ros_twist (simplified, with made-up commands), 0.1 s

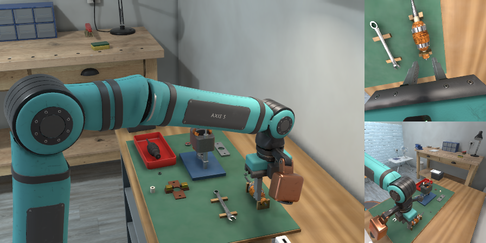R 655 165 70, 0 0 -100, 100 3 0, 34. Camera 218 -686 728, 21 88 -43, 97 -24 -1

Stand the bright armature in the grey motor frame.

twist: {linear: {x: 0.022, y: 0.002, z: -0.043}, angular: {x: 0.00, y: 0.00, z: 0.00}}
gripper: {position: 0.034}
